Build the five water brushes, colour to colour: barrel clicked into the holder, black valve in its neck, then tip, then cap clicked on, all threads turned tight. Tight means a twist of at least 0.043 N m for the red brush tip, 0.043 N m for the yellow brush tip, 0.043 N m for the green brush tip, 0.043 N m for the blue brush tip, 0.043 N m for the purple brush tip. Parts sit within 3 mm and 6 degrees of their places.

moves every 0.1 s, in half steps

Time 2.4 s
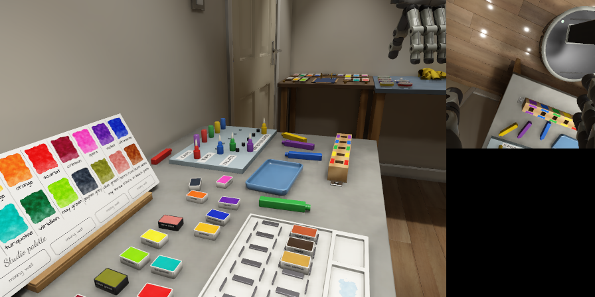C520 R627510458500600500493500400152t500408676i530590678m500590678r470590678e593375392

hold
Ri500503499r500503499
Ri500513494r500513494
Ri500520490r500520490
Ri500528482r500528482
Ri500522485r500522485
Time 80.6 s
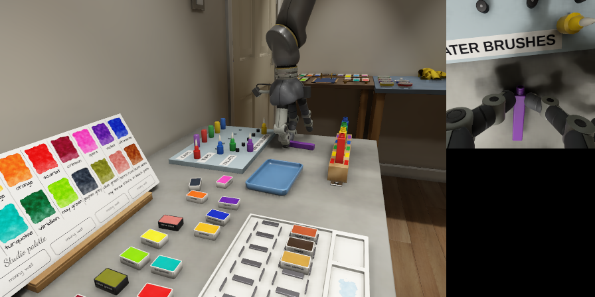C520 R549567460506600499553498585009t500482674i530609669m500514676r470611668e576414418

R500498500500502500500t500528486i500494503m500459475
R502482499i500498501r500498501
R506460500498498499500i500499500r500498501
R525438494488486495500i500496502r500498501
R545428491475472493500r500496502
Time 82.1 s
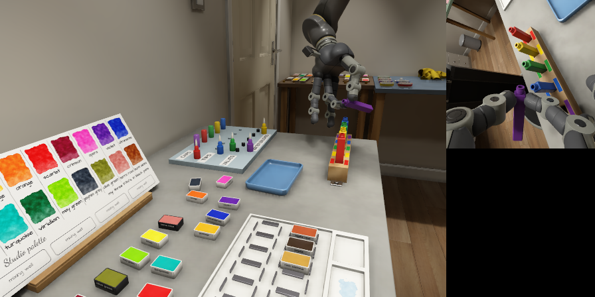C520 R583535444504561421451570552009t500482674i530595676m500514676r470596676e617414452

R520470502455490574500
R513476509461498579500
R510484518466506581500
R509494529472512581500
R508518535481518577500
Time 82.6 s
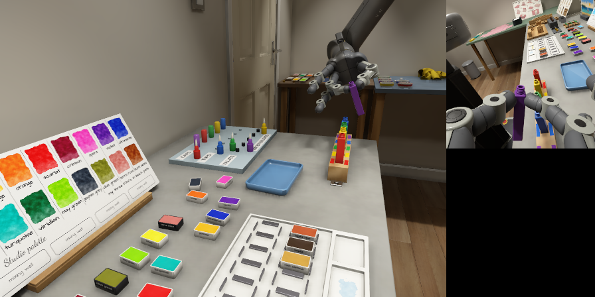C520 R586528448473523406410530533009t500482674i530595676m500514676r470594676e645434468

R507546536487522569500
R506558525493516546500
R503556511498508520500
R498536501
R499514498500502500500
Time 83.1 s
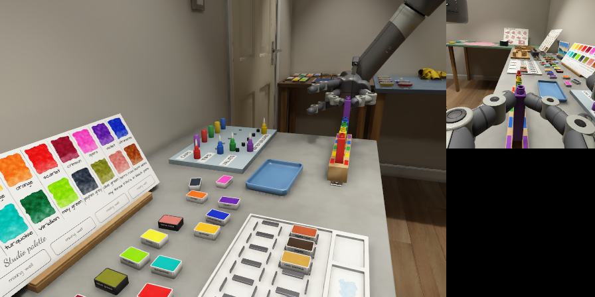C520 R587540453458505409409500542009t500482674i530595676m500514676r470594676e658458473

hold
hold
R498510501
R498518499500502500500
R499518498
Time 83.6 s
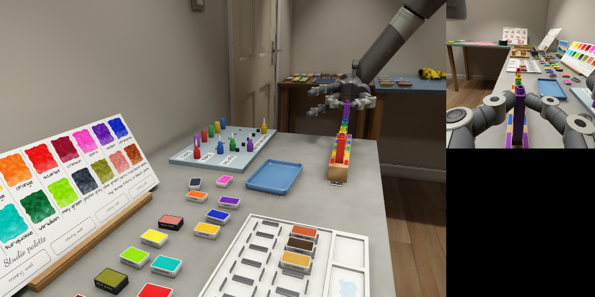C520 R587542453457505410410500543009t500482674i530595676m500514676r470594676e658460473

R500516500
R500516500
R500514500
R500508500
hold
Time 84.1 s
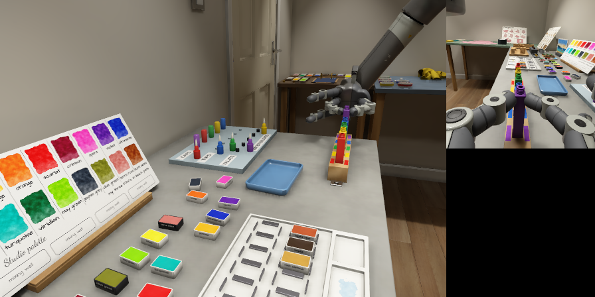C520 R587546453457505410410500543009t500482674i530595676m500514676r470594676e657463473

hold
R499508498
R500516500
R500522500
R500524500
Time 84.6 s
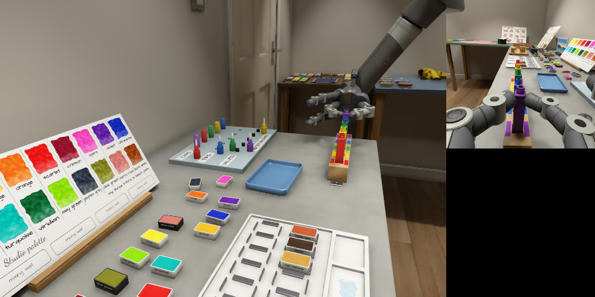C520 R586549453457504410410500543009t500482674i530595676m500514676r470594676e657466474

R501524498
R501528498
R500522500
R500512500
hold
hold
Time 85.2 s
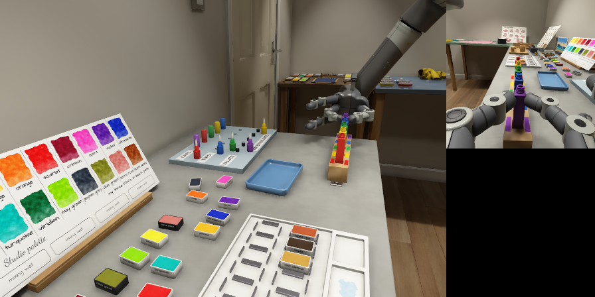C520 R586551453457504410410500543009t500482674i530595676m500514676r470594676e656469474

R500504500
R500498500t500521490m500468483
R500498500502498499500t500507497m500488495
Rt500499500m500501500
Rt500498500m500502500
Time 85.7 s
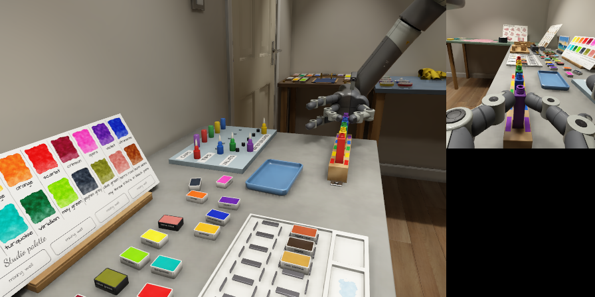C520 R587551453458505410409500543012t500480674i530595676m500516676r470594676e656467474

R501496502500502500500t500498500m500502500
R504486507
R509474516
R510470520
R510472520t500499500i500511494m500503500r500511494
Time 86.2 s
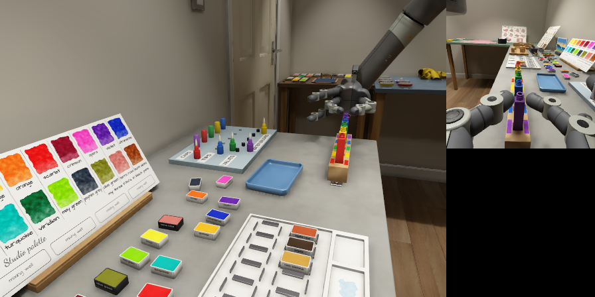C520 R588545456457505410410500543015t500479674i530595676m500517676r470595676e658464473

R505484511t500497501i500517491m500504501r500517491
R501494504i500517490m500504501r500517491
R500500500t500497501i500516489m500503501r500516490
Rt500498501i500514490m500502501r500514489
Rm500502501r500511491
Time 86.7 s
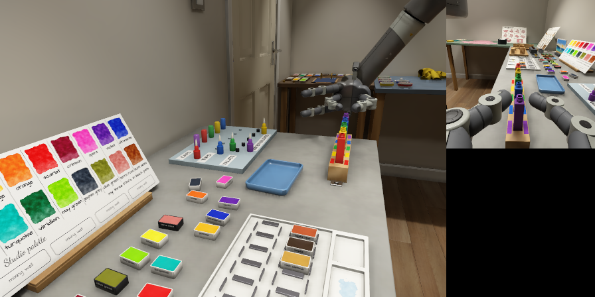C520 R589544457457505410410500543023t500476675i530621660m500522678r470619662e658463473

Ri500506495r500507494
Rt500496502m500504502
Rt500480506i500502498m500520505
Rt500456506i500504496m500544505r500501499
Rt500441500m500558500
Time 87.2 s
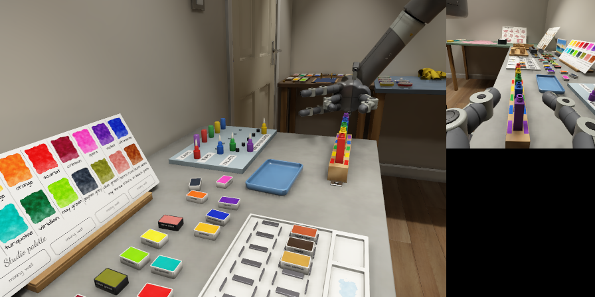C520 R589544457457505410410500543077t500450682i530622660m500551684r470624657e658463473

Rt500452496m500549495
hold
Rt500483495i500505496
hold
Ri500503497
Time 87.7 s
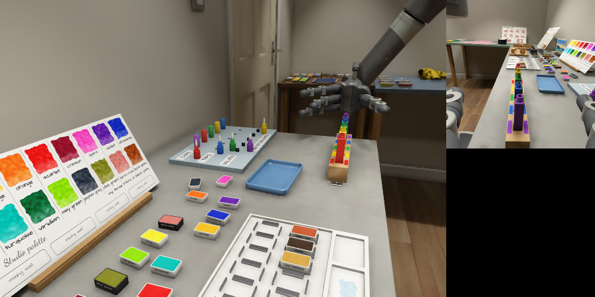C520 R589544457457505410410500543152t500409677i530625657m500590678r470624657e658463473

R499488498499500496500t500506499m500493500
R497468497499498490500t500511500m500489500
R491458492500492473500t500510499m500489499e463432496
R484460482500486446500t500509499m500490499
R479472479502484424500t500508499m500490499
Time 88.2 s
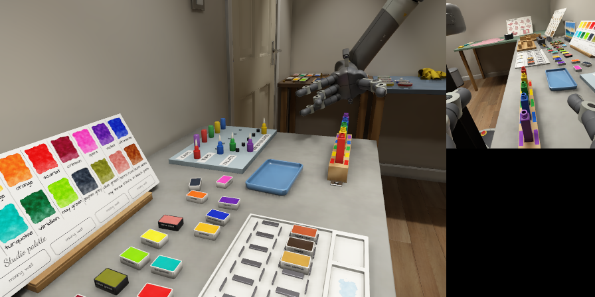C520 R587536455467517407412528537131t500421676i530625656m500575678r470624657e650449472

R478488482504486417500t500507500m500488500
R479502485511490417500t500507500m500488500
R478510488517494418500t500507500m500487500
R473514493522500420500t500507500m500488500
R470518498529506422500t500508499m500488500
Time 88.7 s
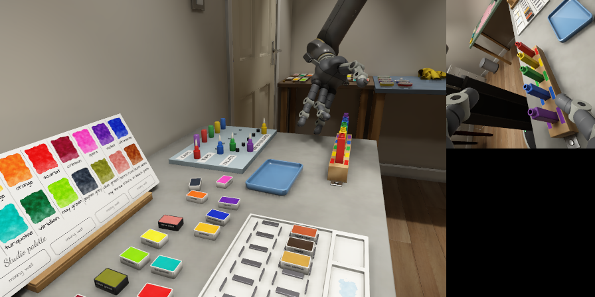C520 R581539452496545411455579542102t500431676i530625656m500557678r470624657e620431463

R468520503534510425500t500508499m500488499
R464520505538516426500t500509500m500488495
R459520508542522431500t500509500m500488489
R451522511548526438500t500510500m500486484
R443520513552532443500t500510500m500488487
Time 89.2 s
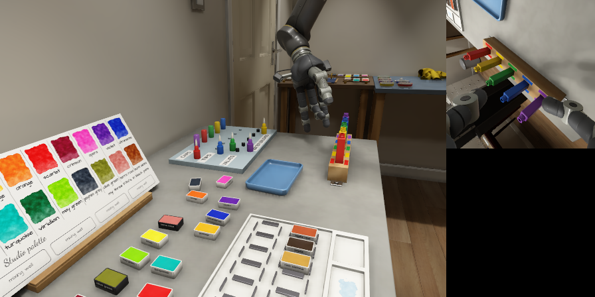C520 R570545455519571433520564574069t500443676i530625656m500536665r470624657e594423446

R439520512555538448500t500510500m500489493
R431518512558544456500t500512493m500491498
R420516511561548465500t500512488m500488499
R412514507559552474500t500512485m500494500
R404514502557554483500t500512487m500495500
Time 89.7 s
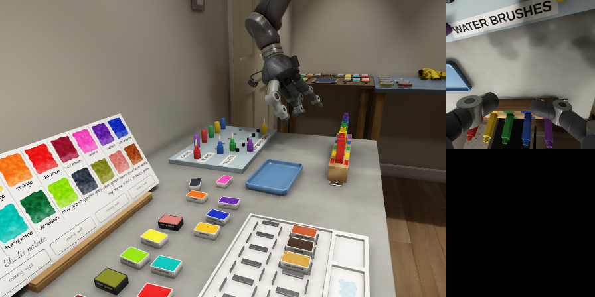C520 R548550458526591467570507572037t500461664i530625656m500522660r470624657e574421423

R400514494556556492500t500510492m500497500
R398512489550556500500t500507497
R401514484544552508500t500505500
R406522480537550512500t500505501
R423530479529542512500t500507500
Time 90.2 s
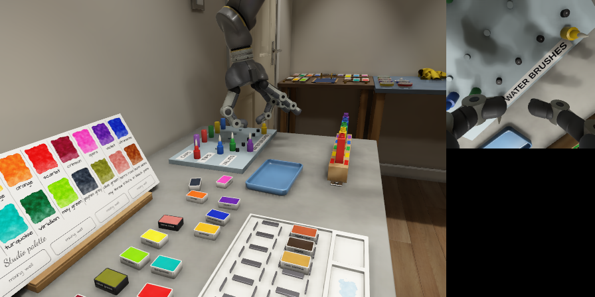C520 R521555455514599496596487527024t500472658i530625656m500519660r470624657e562424400

R452534485520526511500
R477530492510512505500t500505500
R495516497503504503500t500501499i500499501m500498499
Rt500504498i500495504m500491496r500496504
R502500499t500501499i500499501m500498499r500500501
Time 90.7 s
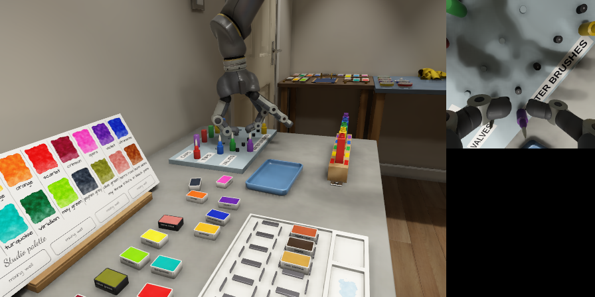C520 R516559454510599502598490517014t500477657i530623658m500515658r470623658e559428394

Rt500505498i500496504m500493497r500496504
Rt500501501i500502498m500505502r500501498
hold
Rr500504496
R502502501i500505496
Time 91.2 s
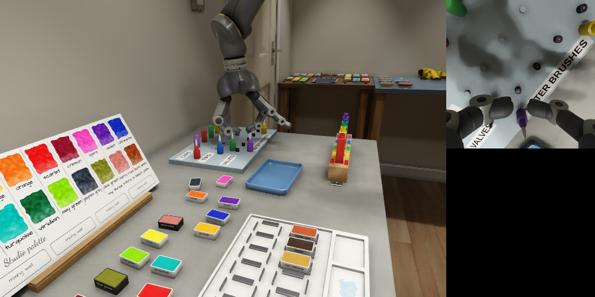C520 R516559454510599502598490517016t500479658i530620661m500518659r470620661e559428394

Ri500505496r500505496
Rr500505496
Ri500503497
R500502500r500501499
R500518500r500501499
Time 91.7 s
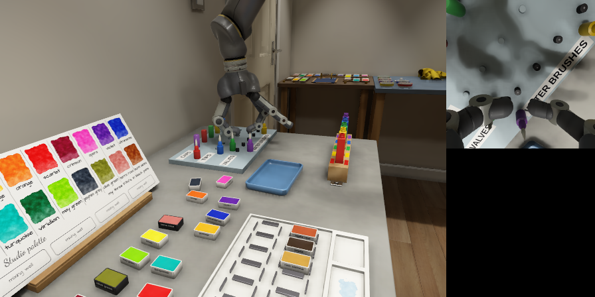C520 R516560454510599502598490517017t500479658i530624657m500519660r470624658e559428394

R502534499r500501499
R502536499t500502499i500498502m500497499r500500499
R501526502t500502500i500500501m500498500r500501499
R500512500t500502499i500498501m500498499r500501499
R500502500t500503499i500495504m500497499r500499501
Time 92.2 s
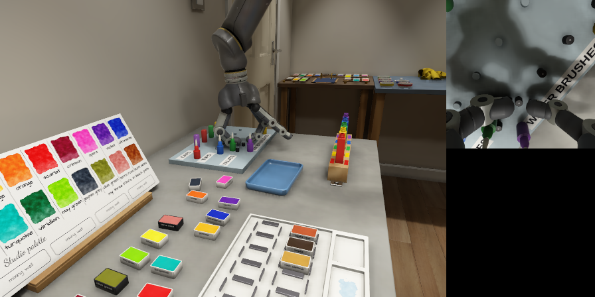C520 R516567454510599502598490517013t500480657i530622659m500517659r470621660e557433396

Rt500501500i500501499m500499500r500503497
Rt500502499i500502498m500497499r500501499
Rt500500501i500505496m500501502r500505496
Ri500505496
Rt500499501m500502501
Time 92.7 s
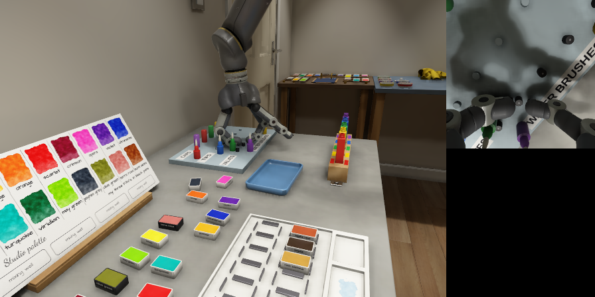C520 R516567454510599502598490517011t500481658i530621660m500516660r470624658e557433396

R498498501i500504496
hold
Ri500503497
Ri500505496
hold
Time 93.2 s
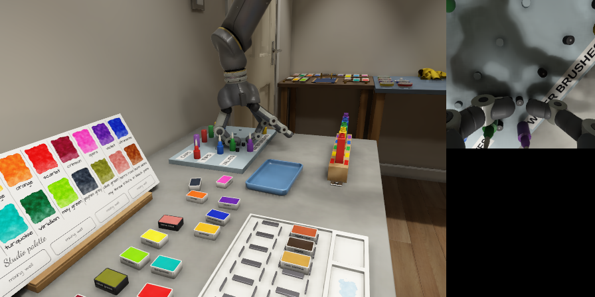C520 R516567454510599502598490517013t500481658i530623658m500517660r470625657e557433396

Rt500505500i500503497m500495500
hold
Rt500505500
Rt500504500m500495500
Rt500504500m500495500
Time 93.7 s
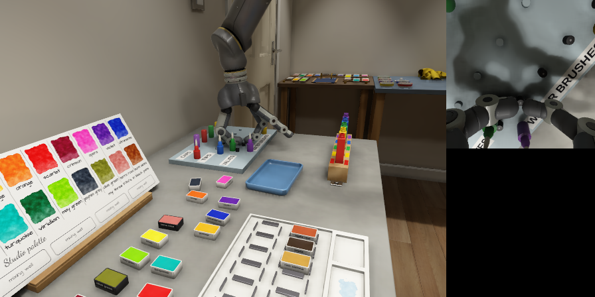C520 R516567454510599502598490517003t500486658i530625657m500512661r470625657e557433396

Rt500499499m500499499
Rt500501498i500496503m500496497r500496503
Ri500493506m500495496r500493506
R500494500t500503498i500493506r500493506
R502484499i500492506r500492506
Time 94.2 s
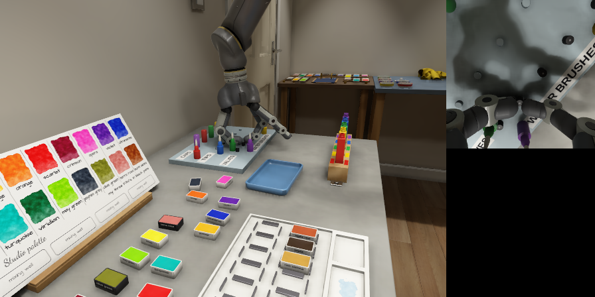C520 R516566454510599502598490517003t500485658i530618662m500511660r470618662e557433396

R506474498i500492506r500492506
R513468496502498499500i500492506m500496498r500492506
R531458491501498498500i500492505r500492505
R554446484503498497500i500492505r500492505
R569440479505496496500i500493504e534430459
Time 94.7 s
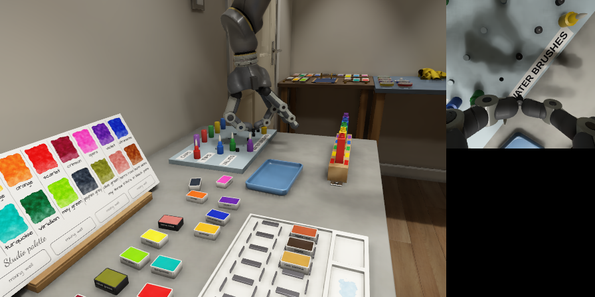C520 R525554451511599504598488519003t500485658i530606670m500511660r470606670e561422391

R578442475i500493504r500494503e538430459
R581448471501498498500
R583452471r500496502
R584456466502500499500
R587462463500502500500
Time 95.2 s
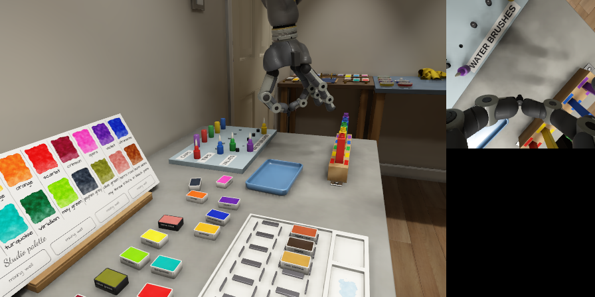C520 R548541443511599506597488520003t500485658i530601673m500511660r470601673e575402382

R588470459
R587476457498502499500
R587484455496502499500
R586492451494504500500
R569502458
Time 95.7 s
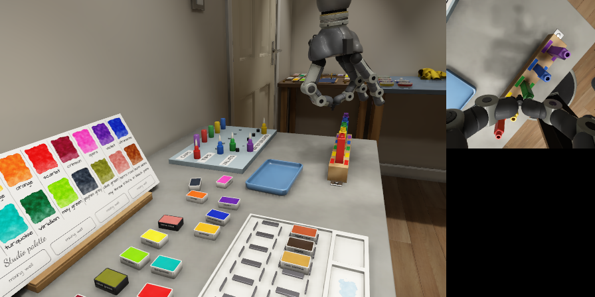C520 R571536430509600503598490518003t500485658i530601674m500511660r470601673e592388378

R544514472498502499500
R523518485498500499500
hold
hold
hold
